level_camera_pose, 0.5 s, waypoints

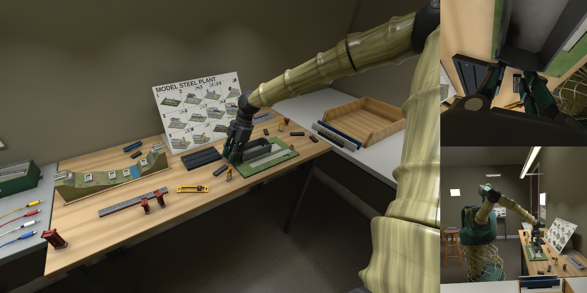R 44 531 626, -27 95 -15, 48 0 -87, 34. Base. Head -22 38. Camera 573, 0 61 79, 100 0 0
R511633407473595485548500413034 B500500500 E500500

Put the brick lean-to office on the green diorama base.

R510633407472595485548500413027
